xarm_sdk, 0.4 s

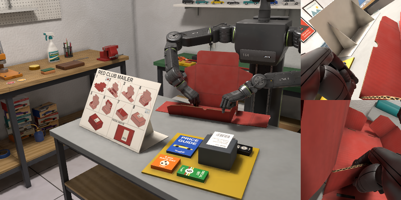R 423 -233 24, -34 4 -94, 17 99 -2, 0, tips -1 47 98, 18 39 102, 7 49 106, -9 36 47, -18 36 42. L 573 -12 80, 23 -24 -94, -66 68 -33, 0, tips 18 -37 68, 14 -40 105, 5 -36 63, -8 -34 55, -19 -32 50. Base. Camera 1831 447 645, -77 -53 -36, -56 83 -4
right.set_servo_cartesian([422.9, -232.7, 24.0, -178.8, -20.3, 169.8])
right.set_gripper_position(0)
right.move_thumb(-0.9, 46.9, 97.9)
right.move_index(18.5, 38.7, 102.3)
right.move_middle(6.8, 49.3, 105.6)
right.move_ring(-8.9, 36.1, 46.8)
right.move_little(-18.5, 35.5, 42.3)
left.set_servo_cartesian([572.9, -11.5, 79.8, -160.5, -0.3, -136.0])
left.set_gripper_position(0)
left.move_thumb(17.9, -37.3, 67.6)
left.move_index(14.4, -40.1, 104.6)
left.move_middle(4.9, -36.3, 62.7)
left.move_ring(-8.2, -33.7, 55.3)
left.move_little(-18.7, -32.4, 50.0)
base.move(0.0, 0.0, 0.0)

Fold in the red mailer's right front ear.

right.set_servo_cartesian([421.8, -233.9, 15.2, -178.7, -20.7, 169.8])
right.move_thumb(18.1, 74.0, 78.9)
right.move_index(15.4, 26.4, 94.7)
right.move_middle(3.4, 25.7, 91.1)
right.move_ring(-8.6, 35.9, 46.7)
right.move_little(-18.0, 35.1, 42.8)
left.set_servo_cartesian([531.7, -19.3, 64.5, -160.2, 0.0, -135.3])
left.move_thumb(18.7, -37.2, 67.5)
left.move_index(14.1, -40.8, 105.1)
left.move_middle(4.8, -36.1, 62.9)
left.move_ring(-8.2, -33.7, 55.2)
left.move_little(-18.8, -32.9, 49.8)
base.move(0.1, -0.1, 0.0)
